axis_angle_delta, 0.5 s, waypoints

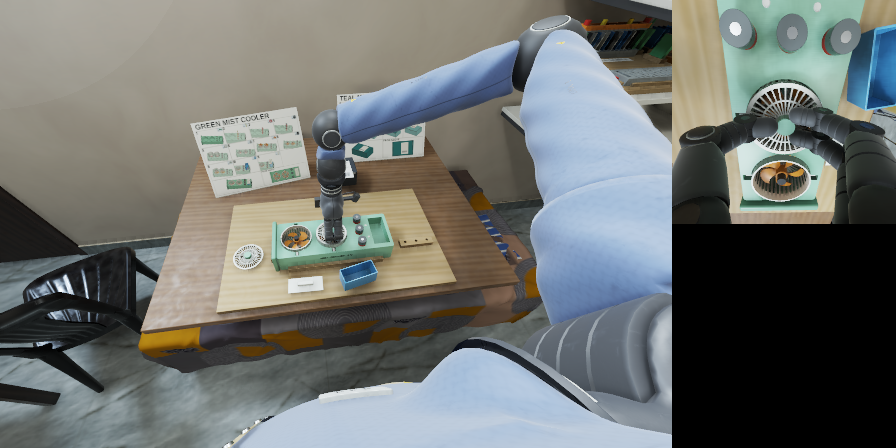R 646 -176 903, -4 2 -100, -98 18 4, 13, tips 0 -19 157, 15 15 160, -15 18 161. Base. Head -18 50. Camera 131 -30 1580, 61 -19 -77, -30 -95 0

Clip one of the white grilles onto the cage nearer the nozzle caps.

rotation: -0.54 -0.84 -0.09 0.1; gripper: 2.3; thumb: 0.0 -0.6 0.1; index: 0.0 0.6 0.0; middle: 0.0 0.6 0.0
base: 0.0 0.0 0.0
head: -0.1 0.0
